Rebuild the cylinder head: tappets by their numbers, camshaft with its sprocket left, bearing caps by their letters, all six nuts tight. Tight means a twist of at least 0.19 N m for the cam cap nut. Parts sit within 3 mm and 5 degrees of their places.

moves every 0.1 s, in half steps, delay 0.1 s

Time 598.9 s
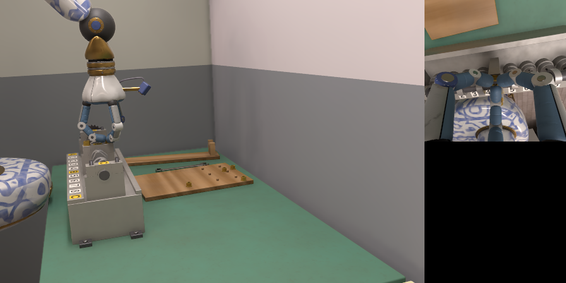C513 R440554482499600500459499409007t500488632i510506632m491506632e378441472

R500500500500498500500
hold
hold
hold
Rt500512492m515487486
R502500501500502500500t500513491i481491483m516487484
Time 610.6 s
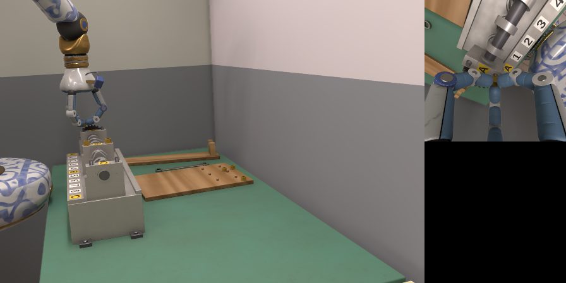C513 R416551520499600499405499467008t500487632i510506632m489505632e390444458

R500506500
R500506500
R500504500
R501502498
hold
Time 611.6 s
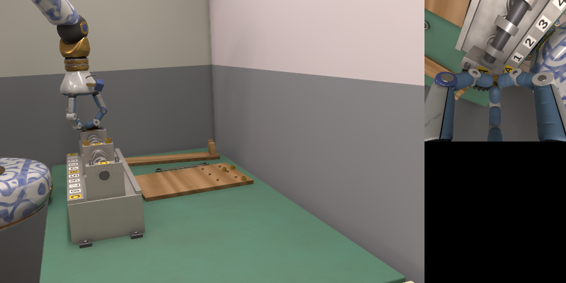C513 R416553520499600499405499468008t500488632i510506632m489505632e390444459

R500500500500562500500
R500500500500592500500e441482547
R500500500498604499500t500503498i496497497m504498497
R500500500498606499500i495497497m505497497
R500500500500608500500
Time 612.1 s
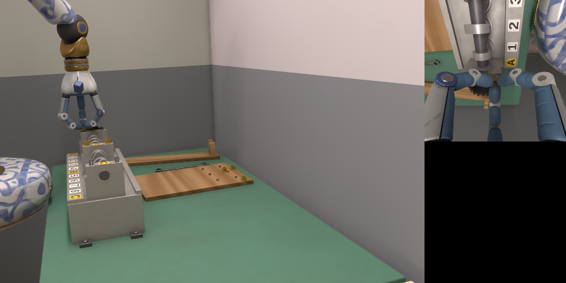C513 R416553520500600499405500532008t500488632i510506632m490506632e378441468

R500500500502606501500
R500500500502608501500
R500500500500608500500
R500500500500606500500
R500500500500608500500
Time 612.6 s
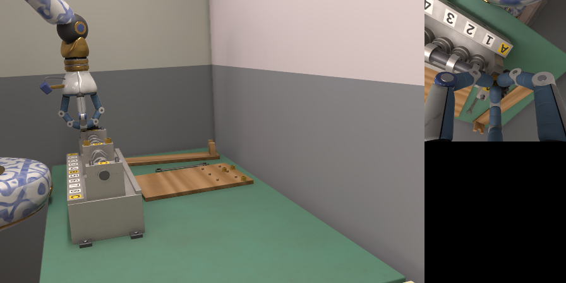C513 R416553520499600499479501598008t500488631i510506632m490506632e374440473

R500500500500608500500
R500500500500608500500
R500500500502608501500
R500500500500608500500
R500500500500608500500
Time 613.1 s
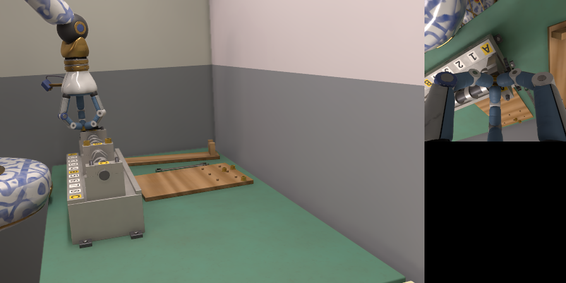C513 R416553520499600499573501568008t500488631i510505632m490505632e373440473

R500500500500608500500
R500500500500608500500
R500500500500606500500e496500499
R500500500501608498500
R500500500501608498500
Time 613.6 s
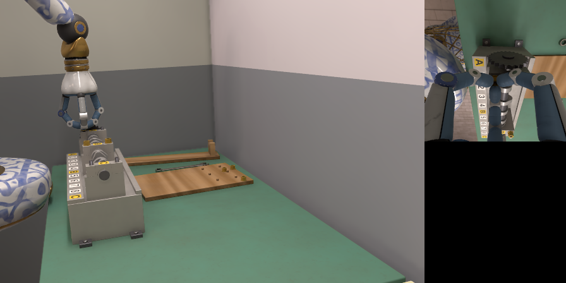C513 R416553520499600499596500473008t500488631i510506632m490506632e373440474

R500500500500608500500
R500500500502608501500
R500500500500608500500
R500500500500608500500
R500500500500608500500
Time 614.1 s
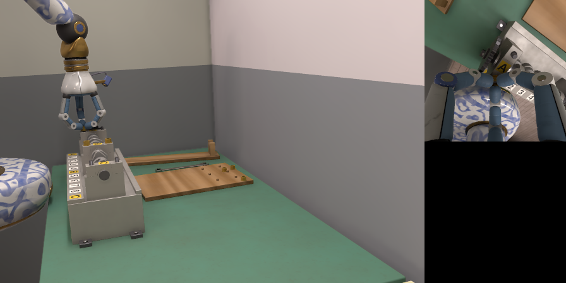C513 R416553520499600499527499404008t500488632i510505632m490506632e373440473

R500498500500604500500i495498497m503497497
R500500500500572500500t500501499i498499499m501499499
R500500500500534500500t500499500i501500500m499500500
R500498500500498500500i501500500m499501500
R500498500500472500500t500498500i502501500m498501500e496498505
